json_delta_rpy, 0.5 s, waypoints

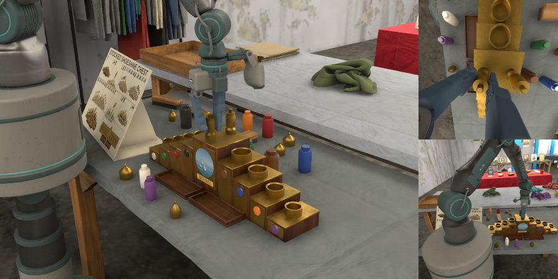R 446 -342 907, -1 0 -100, 100 -4 -1, 25. Base. Camera -51 -1373 1340, 39 84 -38, 90 -43 -3

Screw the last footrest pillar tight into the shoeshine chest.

{"arm": {"position": {"x": -9.3, "y": -10.2, "z": -2.5}, "rotation": {"roll": -0.7, "pitch": -0.2, "yaw": -68.7}, "grip": 0.00}}
